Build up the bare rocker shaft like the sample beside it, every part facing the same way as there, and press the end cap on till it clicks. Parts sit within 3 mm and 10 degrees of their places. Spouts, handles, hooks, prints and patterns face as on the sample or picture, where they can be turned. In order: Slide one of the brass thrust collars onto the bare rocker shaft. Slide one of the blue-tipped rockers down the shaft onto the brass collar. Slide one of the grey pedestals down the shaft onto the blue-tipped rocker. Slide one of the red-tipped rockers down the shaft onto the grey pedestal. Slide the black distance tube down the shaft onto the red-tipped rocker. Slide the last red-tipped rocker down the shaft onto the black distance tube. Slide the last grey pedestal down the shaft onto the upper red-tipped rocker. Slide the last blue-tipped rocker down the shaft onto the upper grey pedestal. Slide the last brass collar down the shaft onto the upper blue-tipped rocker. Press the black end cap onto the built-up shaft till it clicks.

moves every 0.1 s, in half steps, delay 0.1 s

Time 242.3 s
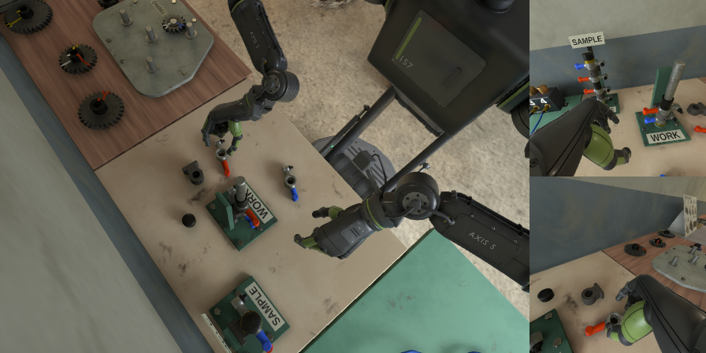C568 R480684344482587453407500537027t515518624i516576625m506543574r490540566l479539559e491627428 L529665290462587531564500577030t515485624i515422625m506457574r490460566l479461560e630620255

R508522503500490500500
R506528503500490500500
R504528503500494500500
R504526503
R504524503t500505500i500495500
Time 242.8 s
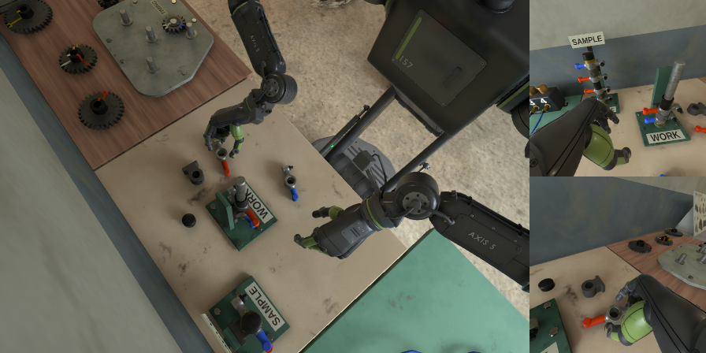C568 R481691344485587453405500531027t515518624i516576625m506543574r490540566l479539559e492630430 L529665290462587531564500577030t515485624i515422625m506457574r490460566l479461560e630620255

R502514500
hold
Rt500503500i500495500
R502498502t499503500i499495500
hold
Rt500503500i499500500
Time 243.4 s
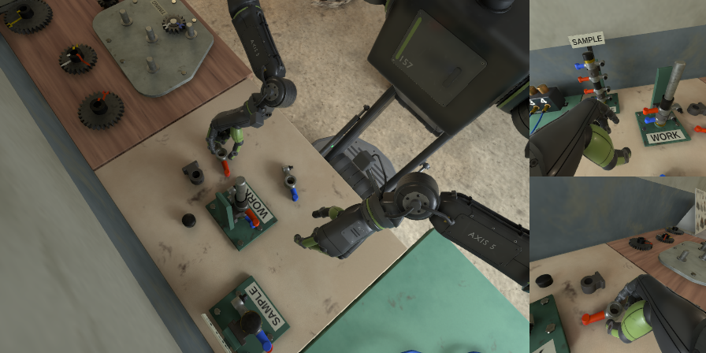C568 R481694344485587453405500531019t515523624i516570625m506543574r490540566l479539559e492632429 L529665290462587531564500577030t515485624i515422625m506457574r490460566l479461560e630620255

R502498500t500504500i500501500
hold
Rt500501500i500495499
Rt501506499i501489498m500500498r500500498l500500499
Rt501511497i502485496m500500497r500500497l500500497
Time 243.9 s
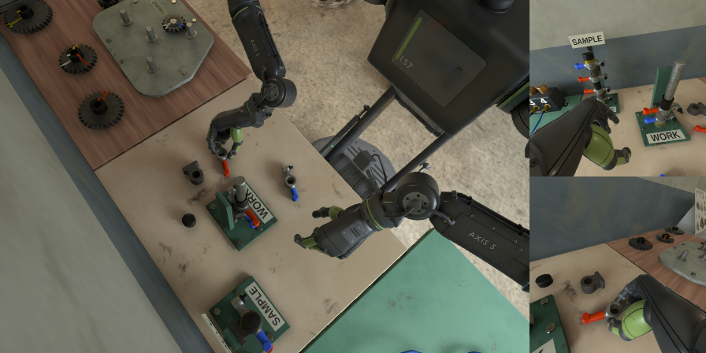C568 R481694344485587452405500531015t515527624i515570626m506543574r490540566l479539559e492632429 L529665290462587531564500577030t515485624i515422625m506457574r490460566l479461560e630620255

Rt501513496i502486496m500500497l501500497
R502486500500498502500t501515496i502486496m500500497r500500497
R504466499m500500497r500500497l501501498
R512446492500496500500m500500497l500500498e496468499
R521434484500490500500m500500497r500500497l500500498
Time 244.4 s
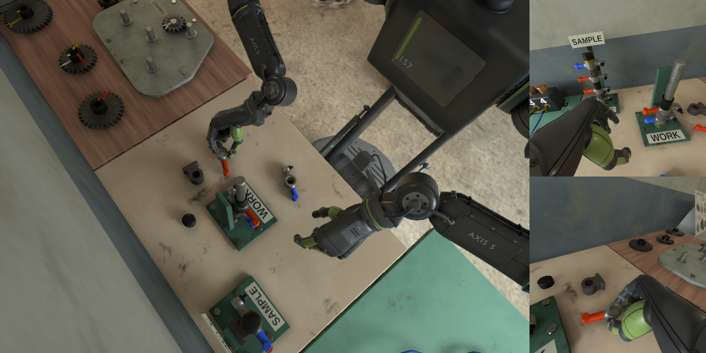C568 R481692344485587452405500530013t515527624i515566625m506543570r490540563l479539556e492631430 L529665290462587531564500577030t515485624i515422625m506457574r490460566l479461560e630620255

R531424473500484500500m500500497r500500497l500500498
R541420467500480500500
R544416461500480500500m500500497r500501497l500501498
R544416461500480500500
R540414459500480500500e500454469
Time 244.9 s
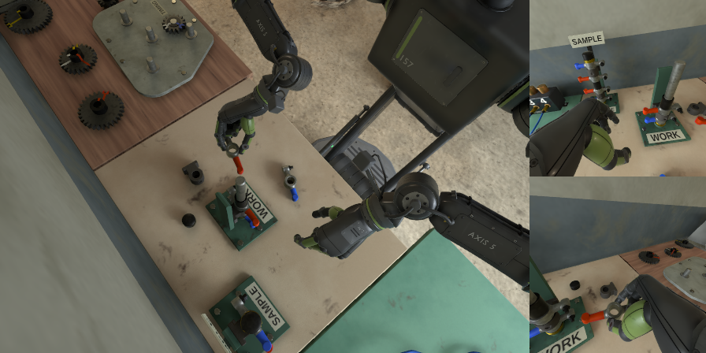C568 R490671337492587451401500517013t515527624i515566625m506544566r491540558l479540553e491622426 L529665290462587531564500577030t515485624i515422625m506457574r490460566l479461560e630619255

R532414457500480500500m500501498r499501499l500501499e502450470
R523412451500484500500e505448462
R514414448500488500500
R504414446500492500500m500501500r500501499l500501499
R492416444
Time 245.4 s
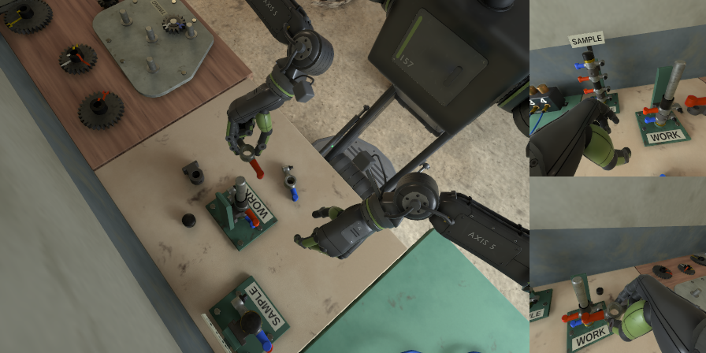C568 R498651325499587451400500502014t515527624i515566625m506544563r490542557l478541551e492609417 L529665290463587531564500577030t515485624i515422625m506457574r490460566l479461560e629619255

R486424443498498500500
R484434444e515466454
R491458451
R501490462
R504510476
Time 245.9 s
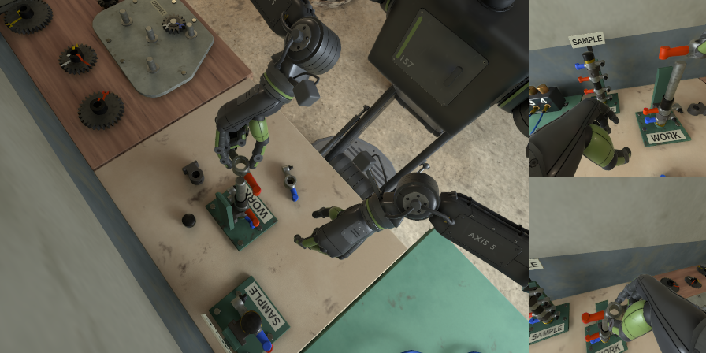C568 R495631308501587450400500499014t515527624i515566625m506545563r490542556l478542551e495600405 L529665290462587531564500577030t515485624i515422625m506457574r490460566l479461560e629619255

hold
R502500502
hold
hold
hold
